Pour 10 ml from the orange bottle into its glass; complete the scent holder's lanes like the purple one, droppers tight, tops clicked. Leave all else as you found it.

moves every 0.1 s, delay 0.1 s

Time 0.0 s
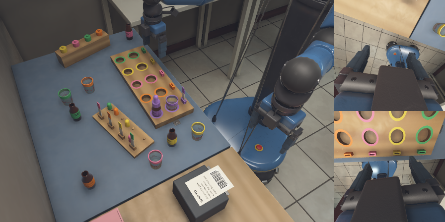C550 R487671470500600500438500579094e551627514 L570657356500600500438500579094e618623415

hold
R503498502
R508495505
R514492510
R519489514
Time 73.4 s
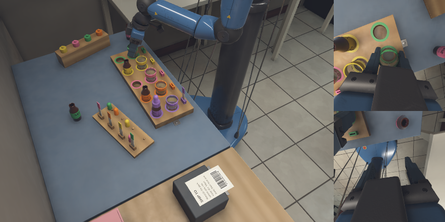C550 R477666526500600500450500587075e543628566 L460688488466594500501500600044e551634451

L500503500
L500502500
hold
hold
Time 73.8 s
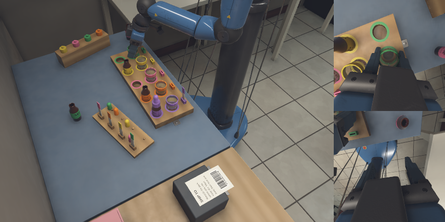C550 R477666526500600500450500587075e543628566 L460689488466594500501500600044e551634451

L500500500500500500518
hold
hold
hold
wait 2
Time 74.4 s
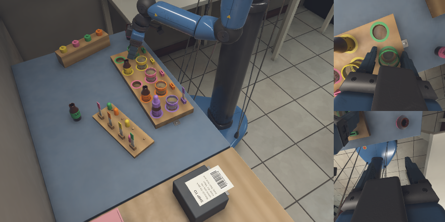C550 R477666526500600500450500587075e543628566 L460689488466594500501500600062e551634451

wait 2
L501492500
L500482500
L499470498
L496463494500499500496
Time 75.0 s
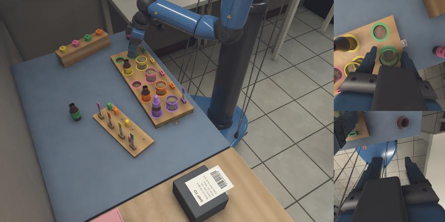C550 R477666526500600500450500587075e543628566 L460685488465594500501500600062e551634451

L491469484500498500500
L485479473500497501500
L479488463500497502500
L475494455500496503500
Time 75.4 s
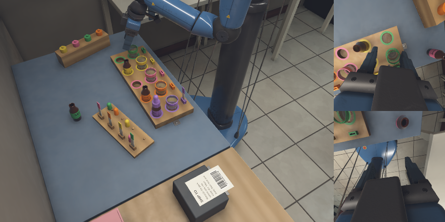C550 R477666526500600500450500587075e543628566 L457672481465594499498500600058e549633451

L474499453500495503500
L475501453499495503500
L475502453499496502500
L474503453499496502500
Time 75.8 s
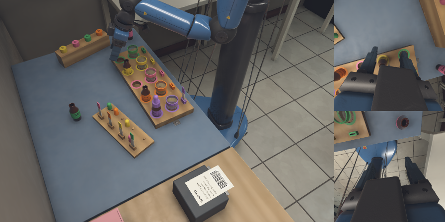C550 R477666526500600500450500587075e543628566 L446671460461592497492500600058e546633450

L474503453499495503500
L474503453499495503500
L474503453499496503500
L474503453499496503500
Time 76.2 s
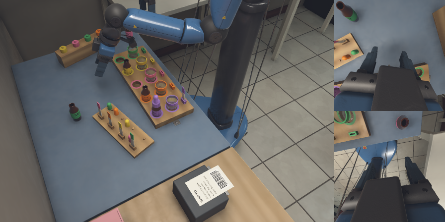C550 R477666526500600500451500587075e543628566 L434672440459591494485500599058e537632448

L475503453499495503500
L475503454499495503500
L476503456499496502500
L478504460500497502500
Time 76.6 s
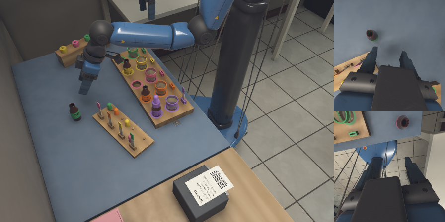C550 R477666526500600500450500587075e543628566 L423674419455589490479500598058e527629442

L484503470500497502500
L490502482
L495501492499499501500
hold
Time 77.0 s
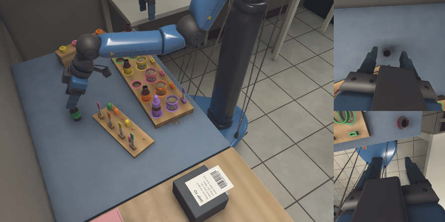C550 R477666526500600500450500587075e543628566 L416675405454588489475499597058e519626437

hold
hold
L500506500
L500513500
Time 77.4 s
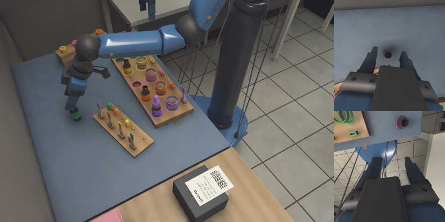C550 R477666526500600500450500587075e543628566 L416675405453588488475500597058e519625437

L500520500
L500524500
L500522500
L500518500
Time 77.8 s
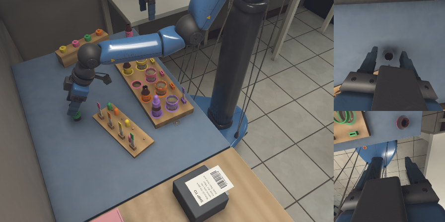C550 R477666526500600500450500587075e543628566 L415684404454588488475500597058e518625437

L500514500
L500510500
L500505500
hold
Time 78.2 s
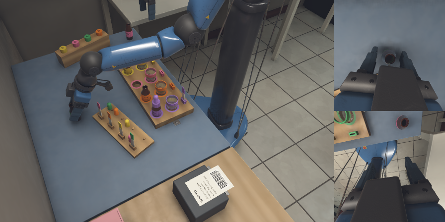C550 R477666526500600500450500587075e543628566 L415691404454588488475500597058e517625436

hold
L501500500500500500468
hold
hold
hold
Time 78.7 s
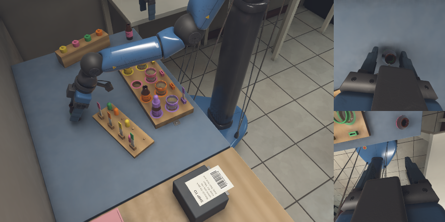C550 R477666526500600500450500587075e543628566 L415691404453588488475500597048e517625436

hold
hold
hold
L500500500500500500492
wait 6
L501491502
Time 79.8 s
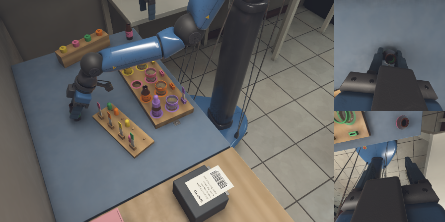C550 R477666526500600500450500587075e543628566 L415691404453588488475500597032e517625436

L502482505
L506478514
L511479526
L516486538
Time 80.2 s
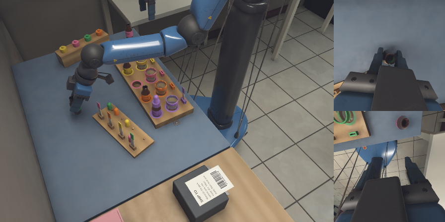C550 R477666526500600500450500587075e543628566 L417684409454588488475500597032e520626438

L519492546
L521496549
L521497550
L521497550
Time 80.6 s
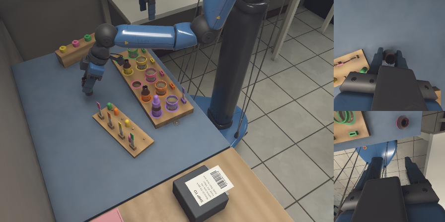C550 R477666526500600500451500587075e543628566 L426680429453588487474500597032e531631445

L521497550
L521497549
L521497549
L521498549
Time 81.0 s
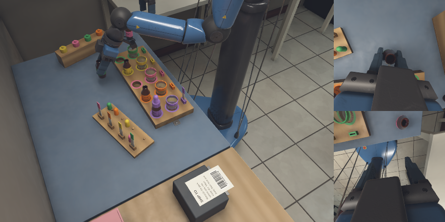C550 R477666526500600500450500587075e543628566 L435679451453588487474500597032e541633450

L521499549
L520503547
L518508542
L513509531
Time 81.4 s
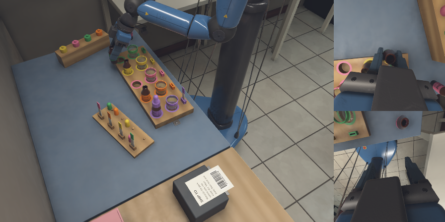C550 R477666526500600500450500587075e543628566 L444679472453588487474500597032e546633452

L508507519
L503504509
hold
hold
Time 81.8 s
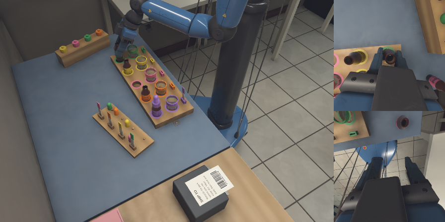C550 R477666526500600500450500587075e543628566 L447682480453588488475500597032e547633453

hold
hold
L500502499
L500504499
L500505500
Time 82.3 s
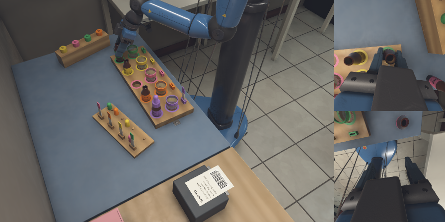C550 R477666526500600500450500587075e543628566 L447683480454588488475500597032e547633453

L500504500
L500504500
L501505500
L501505500
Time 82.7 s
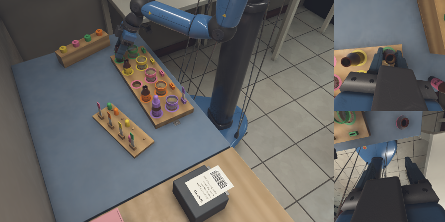C550 R477666526500600500450500587075e543628566 L447685480453588488475500597032e547633453

L500504500
L500504500
L500504500
L500504500
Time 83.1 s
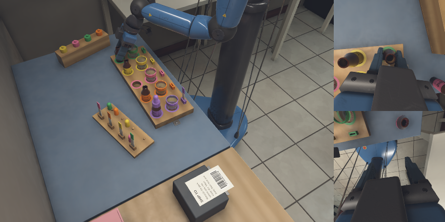C550 R477666526500600500450500587075e543628566 L447687480453588488475500597032e547633453

L500504500
hold
hold
L500500500500500499519
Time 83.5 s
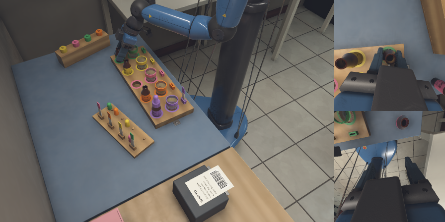C550 R477666526500600500450500587075e543628566 L447688480453588488475500597032e547633453

hold
L500500500500500500500
hold
hold
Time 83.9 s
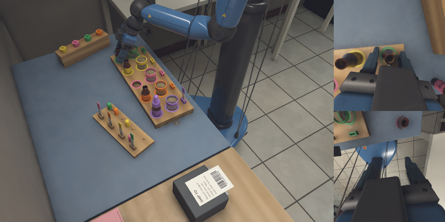C550 R477666526500600500450500587075e543628566 L447689480454588488475500597051e546633453

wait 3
R493503500498502504483 L500492500
R485506501496505508500 L500483500
R479509502494507511500 L501471500
R475510502494507513500 L502461499
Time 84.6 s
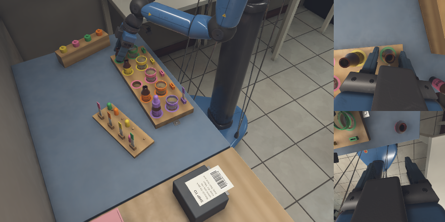C550 R474667526494600497454500589075e545628566 L447685480454588488475500597051e546633453

R474510502494508514500 L506461495500500499500
R473510502494508515500 L512468490501500497500
R473510502495508515500 L522480482501500495500
R474509502495508515500 L532490474501500493500
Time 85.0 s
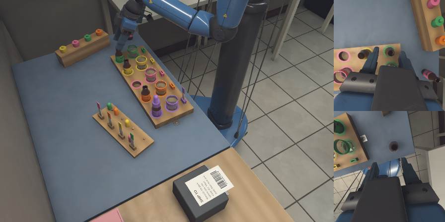C550 R463672527474596489464500593058e551626565 L450669477456589489475500597051e547633452

R478507502496507513500 L538497470502500492500
R484505502498505510500 L541499468502500492500
R491503501499502506500 L542500468502500491500
L541500468502500491500
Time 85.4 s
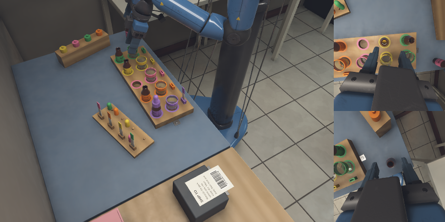C550 R453675528455589488474500597058e553625565 L466666465465593491475500597051e559634447

L540500468502499491500
L541500468502499491500
L541500468501500491500
L541500468501500491500
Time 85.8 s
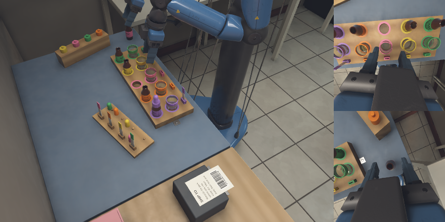C550 R452676528454588488474500597058e554625565 L484666451478597495475499597051e573632447

L541500468502500491500
L541500468502500491500
L538500469501500492500
L534500473501500492500
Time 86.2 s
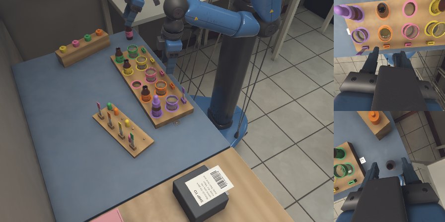C550 R452676528454588488474500597058e554625565 L502666437491600499475499597051e582629455

L525500480501500494500
L516500486500500496500
L508500493
hold
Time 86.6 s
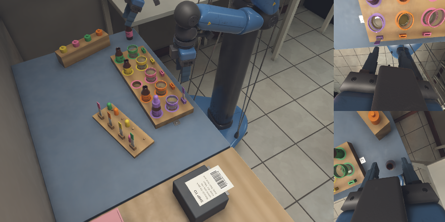C550 R452676528454588488474500597058e554625565 L514666428499600501475499597051e583628464

L500500499
hold
R500500500
R500505500500501500500
R500512499
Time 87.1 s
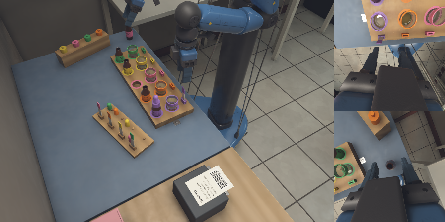C550 R452676528454588488474500597058e554625565 L515666427500600500475500597051e582628464

R501520499
R501524500
R500523500
R500519500
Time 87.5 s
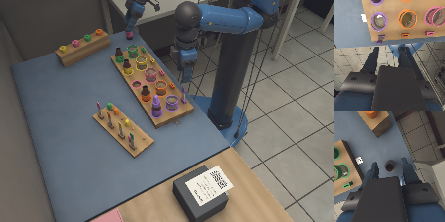C550 R453684527454588488475500597058e553625565 L515666427500600500475500597051e582628464

R500514500
R500510500
R500505500
hold
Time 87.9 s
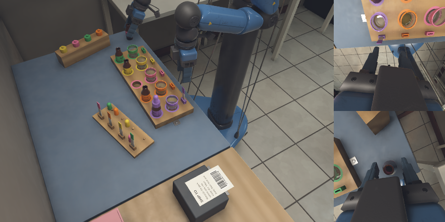C550 R452691527454588488475500597058e552625565 L514666427500600500475500597051e582628464

hold
R500500500500500500467
hold
hold
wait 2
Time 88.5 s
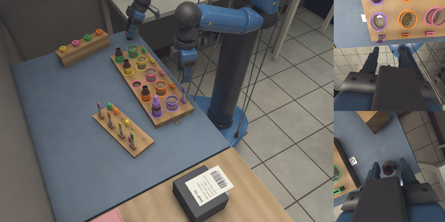C550 R452691527454588488475500597044e552625565 L515666427500600500475500597051e582628464

hold
hold
R500499501500500500492
hold
hold
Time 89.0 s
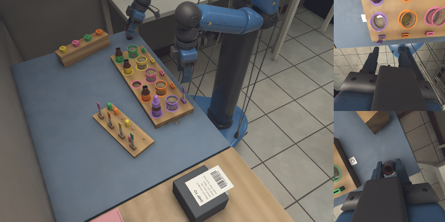C550 R452691528454588488475500597032e552625565 L514666427500600500475500597051e582628464

hold
R501492498
R501484496500499500500
R502476489500497500500
R503470480500495500500
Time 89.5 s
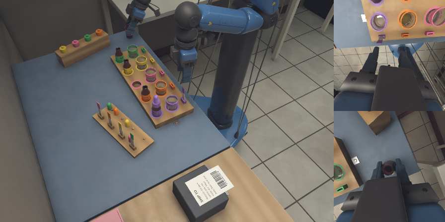C550 R453688527454588488474500597032e553625565 L514666427500600500475500597051e582628464

R506471468500492500500
R507476458500489500500
R508479454500488500500
R508481453499488499500
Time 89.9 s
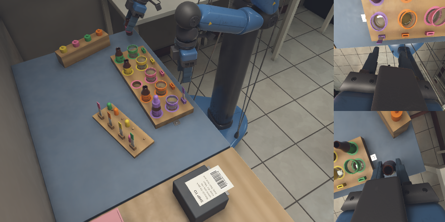C550 R455676514455588483463499593032e546626571 L515666427500600500475500597051e582628464

R508483452499487499500
R509486451500487500500 L500500500
R509489450500487500500
R509491449499486500500
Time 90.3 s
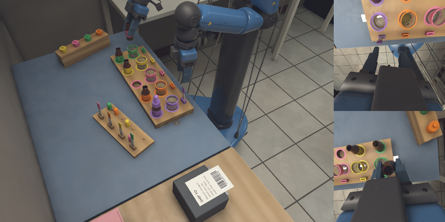C550 R459668493459588475447499585032e532630569 L514666427500600500475500597051e582628464

R509493450499486499500
R509494450500487499500
R509497450500487500500
R509503451500487500500
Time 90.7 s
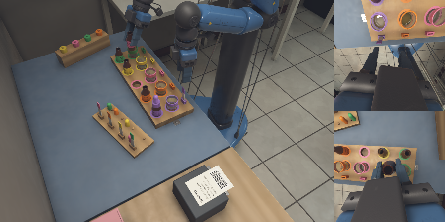C550 R463665470466588467430500572032e521633557 L514666428500600500475500597051e582628464

R509513455499487500500
R508523459499489500500
R507530467500491500500
R505531475500493500500
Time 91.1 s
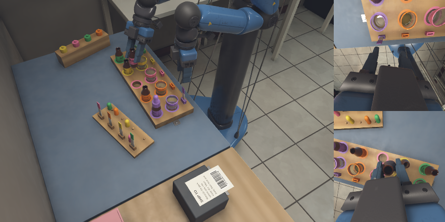C550 R467671450472588461418500558032e515633545 L514666427500600500475500597051e582628464

R503525484499495500500
R502517492
R501508497
R500502500500500500500
